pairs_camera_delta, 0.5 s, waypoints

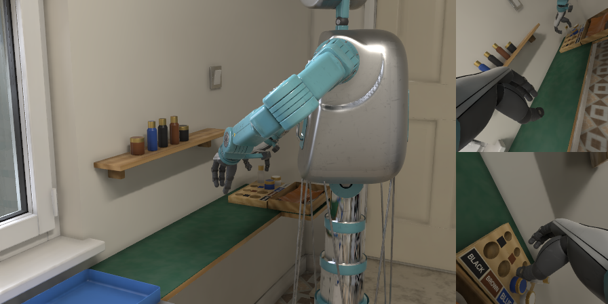R 119 63 2224, 13 83 54, -94 -7 34, 56, tips 15 11 125, 21 82 125, 4 82 125. L -14 98 1604, -9 89 44, 36 44 -82, 26, tips 15 -27 124, 21 -67 125, 4 -68 125. Base. Camera 678, -1 -98 -21

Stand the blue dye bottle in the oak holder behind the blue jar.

R: position x=-81 y=-28 z=-171 rotation rx=-0.1 ry=-28.0 rz=-6.2 grip=+1 thumb thumb_x=+0 thumb_y=+0 thumb_z=+0 index index_x=+0 index_y=+0 index_z=+0 middle middle_x=+0 middle_y=+0 middle_z=+0 | L: position x=+0 y=+0 z=+0 grip=+1 thumb thumb_x=+0 thumb_y=+0 thumb_z=+0 index index_x=+0 index_y=+0 index_z=+0 middle middle_x=+0 middle_y=+0 middle_z=+0 | base forward=+0 left=+0 turn_left=+0.0
